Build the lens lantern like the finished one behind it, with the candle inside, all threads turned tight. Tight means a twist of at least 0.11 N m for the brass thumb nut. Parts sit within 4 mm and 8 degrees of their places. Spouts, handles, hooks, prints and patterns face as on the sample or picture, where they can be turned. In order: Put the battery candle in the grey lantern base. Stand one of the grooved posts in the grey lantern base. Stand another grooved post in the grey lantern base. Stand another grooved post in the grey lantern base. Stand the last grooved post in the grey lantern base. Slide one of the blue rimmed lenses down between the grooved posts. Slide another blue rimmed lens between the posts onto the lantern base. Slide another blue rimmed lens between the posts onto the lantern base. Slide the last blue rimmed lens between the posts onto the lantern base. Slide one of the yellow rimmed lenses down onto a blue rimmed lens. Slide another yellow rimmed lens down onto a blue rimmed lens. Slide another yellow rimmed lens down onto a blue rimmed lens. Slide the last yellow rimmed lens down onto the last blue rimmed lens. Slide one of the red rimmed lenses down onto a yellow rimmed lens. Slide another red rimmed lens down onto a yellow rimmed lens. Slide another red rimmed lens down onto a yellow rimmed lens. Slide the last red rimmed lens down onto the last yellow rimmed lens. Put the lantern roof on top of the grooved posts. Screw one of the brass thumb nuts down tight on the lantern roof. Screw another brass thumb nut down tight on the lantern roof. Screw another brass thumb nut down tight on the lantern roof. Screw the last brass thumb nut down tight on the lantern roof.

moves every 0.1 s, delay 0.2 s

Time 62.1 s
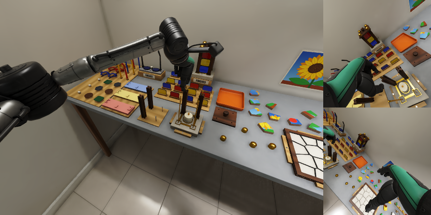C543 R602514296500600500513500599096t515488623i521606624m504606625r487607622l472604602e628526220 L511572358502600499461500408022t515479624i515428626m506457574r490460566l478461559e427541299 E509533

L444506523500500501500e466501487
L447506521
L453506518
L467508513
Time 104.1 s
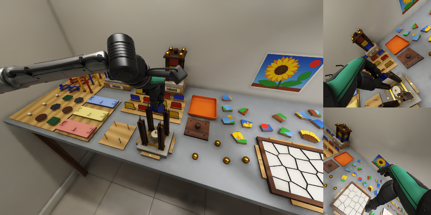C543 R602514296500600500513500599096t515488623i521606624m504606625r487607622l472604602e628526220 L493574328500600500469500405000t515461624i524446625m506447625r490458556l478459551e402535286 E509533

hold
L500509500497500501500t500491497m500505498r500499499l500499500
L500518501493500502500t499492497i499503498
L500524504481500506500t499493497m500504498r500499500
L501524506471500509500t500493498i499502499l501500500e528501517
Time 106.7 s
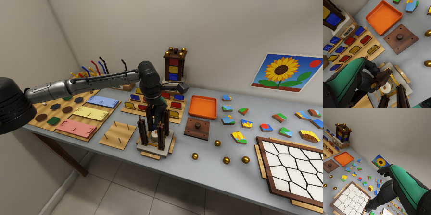C543 R602514296500600500513500599096t515488623i521606624m504606625r487607622l472604602e628526220 L494601328488588454471453417012t514469625i524441625m507441625r490458559l478459553e415545294 E509533

Lr500500502l500500502
Ll500500502
Lr500500502
L500494500r500500502l500500502
L500483500
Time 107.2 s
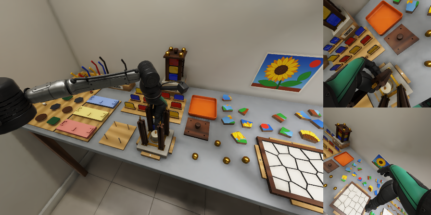C543 R602514296500600500513500599096t515488623i521606624m504606625r487607622l472604602e628526220 L494601328487588454471453417016t514469625i524438625m507438626r490458562l478460557e415545294 E509533

L500471500r500500502
L500461500l501500501e501482501
L500457500r500501501e502479501
L500454500r500501501
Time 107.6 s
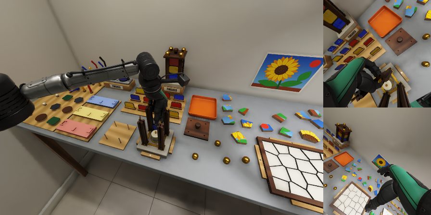C543 R602514296500600500513500599096t515488623i521606624m504606625r487607622l472604602e628526220 L494589328488588454471453417016t514469625i524438625m507438626r490458564l479460559e415541294 E509533

L500456500l500501501
L500457501r500501501
L501466503501500500500
L503480506502500500500
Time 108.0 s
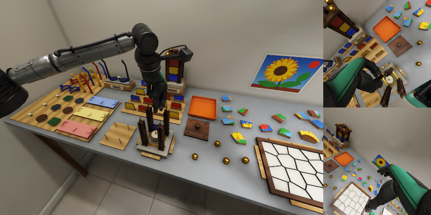C543 R602515296500600500513500599096t515488623i521606624m504606625r487607622l472604602e628526220 L494572329488588455471453417016t514469625i524438625m507438626r490460566l479461560e416534295 E509533

L507497515506499498500
L513511527511499496500
L518520537515499495500e509506504
L521525543518499495500e511508505
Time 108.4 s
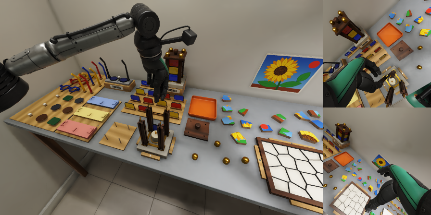C543 R602514296500600500513500599096t515488623i521606624m504606625r487607622l472604602e628526220 L497571335490592462471461413016t514469625i524438625m507438626r490460566l479461560e418533296 E509533

L523527546520499494500e512511505
L523529547521499494500
L523528548521499493500
L523529547521498493500
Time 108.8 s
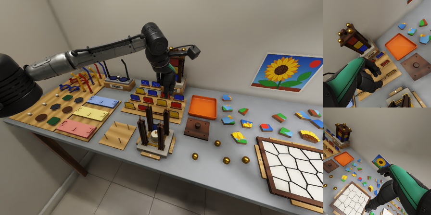C543 R602514296500600500513500599096t515488623i521606624m504606625r487607622l472604602e628526220 L506583357498599490471490405016t514468625i524438625m507438626r490460566l479461560e424536298 E509533

L523529546521498494500
L523528544520499494500e523518503
L519526536517499495500
L512523523511499497500
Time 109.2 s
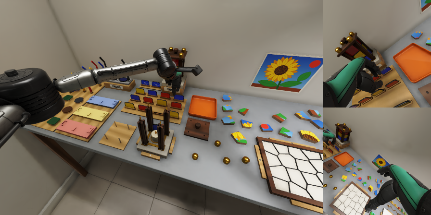C543 R602514296500600500513500599096t515488623i521606624m504606625r487607622l472604602e628526220 L514593375505599513473514405016t514468625i524438625m507438626r490460566l479461560e432544300 E509533

L506518511506500498500
L502509504
hold
L500500499501500500500
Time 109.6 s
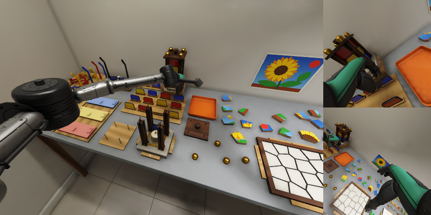C543 R602514296500600500513500599096t515488623i521606624m504606625r487607622l472604602e628526220 L518600382507597524474525407016t514468625i524438625m507438626r490460566l479461560e437549300 E509533

hold
hold
hold
L501506504
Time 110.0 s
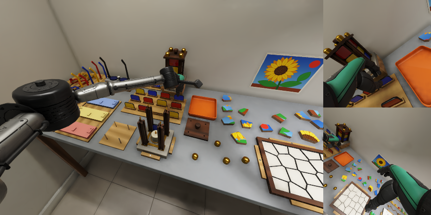C543 R602514296500600500513500599096t515488623i521606624m504606625r487607622l472604602e628526220 L518600382507597524474526407016t514468625i524438625m507438626r490460566l479461560e437549300 E509533

L502513506500499500500
L503518505
L502516502
L500511501
L499508501
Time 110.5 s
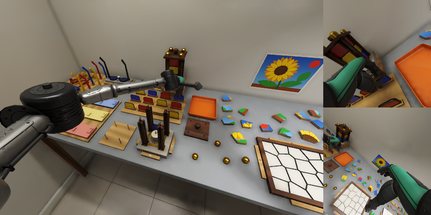C543 R602514296500600500513500599096t515488623i521606624m504606625r487607622l472604602e628526220 L519604384507597525475526407014t514468625i524438625m507441625r490460566l479461560e440552300 E509533

Lm500497500
hold
hold
Lt501493499i500504500m500503500
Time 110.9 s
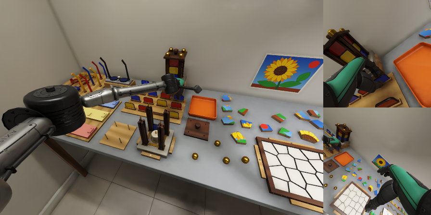C543 R602514296500600500513500599096t515488623i521606624m504606625r487607622l472604602e628526220 L519606384508596526475527407015t514468625i524438625m507439625r490460566l479461560e439553300 E509533

hold
Li500504500m500504500
Lt500496500i500505500m500504501
Lt500502500m500501501
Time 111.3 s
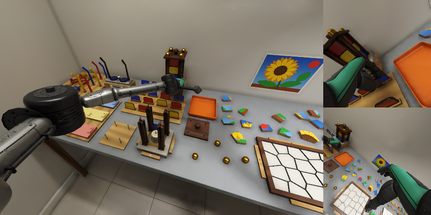C543 R602514296500600500513500599096t515488623i521606624m504606625r487607622l472604602e628526220 L518607384507596526475527407006t515463624i524442625m506443624r490460566l479461560e439553300 E509533

Li500505500m500498500
Lt500499500i500501500m500501500
Lt500493499i499502499m500503499r500500499l500500499
Lt501489497i499503498m500505498r500500497l501500497
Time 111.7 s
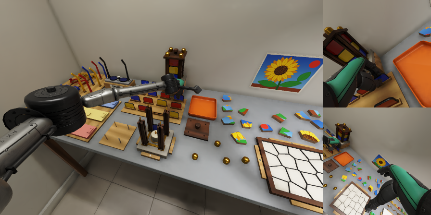C543 R602514296500600500513500599096t515488623i521606624m504606625r487607622l472604602e628526220 L518607383507597525475526407004t515464624i524446626m506445625r490460566l479461560e440553300 E509533

Lt501488496i498505497m499506497
Lr500500497l501499497
Li499506498r500500497l501499497
hold
